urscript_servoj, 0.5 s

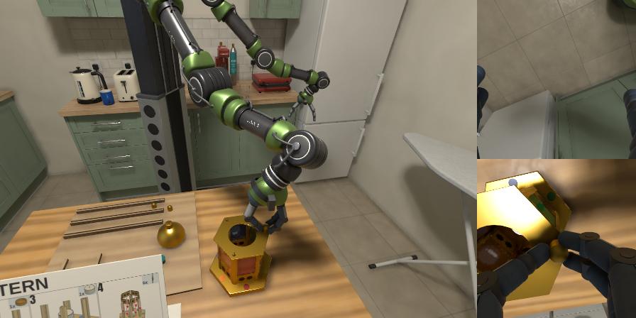R joints 31 41 46 -33 -109 -59, 546 -565 1021, 1 1 -100, 92 39 1, 8, tips 0 -14 144, 12 10 145, -12 12 146. L joints 18 37 41 -13 -116 -19, 568 399 953, 0 0 -100, -100 0 0, 126, tips 0 75 145, 12 -74 147, -12 -74 147. Torso joints 821. Base. Camera 601 -964 1484, -26 80 -54, 95 31 1
servoj([0.5436, 0.7107, 0.8069, -0.5705, -1.9031, -1.0264]) # right
rq_move(240) # right
set_thumb([0.000, -0.014, 0.144]) # right
set_index([0.012, 0.010, 0.145]) # right
set_middle([-0.012, 0.012, 0.146]) # right
servoj([0.3106, 0.6479, 0.7108, -0.2212, -2.0208, -0.3393]) # left
rq_move(0) # left
set_thumb([0.000, 0.075, 0.145]) # left
set_index([0.012, -0.074, 0.147]) # left
set_middle([-0.012, -0.074, 0.147]) # left
set_torso([0.821])
set_base([0.000, 0.000, 0.0000])

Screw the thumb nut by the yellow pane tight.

servoj([0.5227, 0.5769, 1.0423, -0.6905, -1.6781, -1.5158]) # right
rq_move(222) # right
set_thumb([0.000, -0.018, 0.144]) # right
set_index([0.012, 0.014, 0.146]) # right
set_middle([-0.012, 0.016, 0.146]) # right
servoj([0.3108, 0.6457, 0.7154, -0.2215, -2.0229, -0.3400]) # left
set_base([0.000, 0.000, 0.0005])
